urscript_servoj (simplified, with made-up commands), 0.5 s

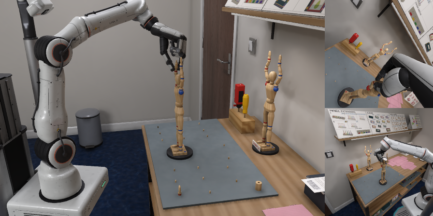R joints -56 2 77 -67 95 11, 467 361 398, 13 -23 -96, 97 21 8, 0, tips 21 53 176, 23 78 177, 9 64 90, -15 61 80, -31 60 72. Torso joints 383. Camera 626 -925 697, -16 92 -35, 99 16 -3
servoj([-0.9812, 0.0319, 1.3404, -1.1636, 1.6527, 0.1941])
rq_move(255)
set_thumb([0.021, 0.053, 0.176])
set_index([0.023, 0.078, 0.177])
set_middle([0.009, 0.064, 0.090])
set_ring([-0.015, 0.061, 0.080])
set_little([-0.031, 0.060, 0.072])
set_torso([0.383])

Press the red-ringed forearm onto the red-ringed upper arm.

servoj([-0.9813, 0.0405, 1.3212, -1.1683, 1.6740, 0.1749])
set_thumb([0.023, 0.073, 0.169])
set_index([0.026, 0.058, 0.170])
set_middle([0.009, 0.063, 0.089])
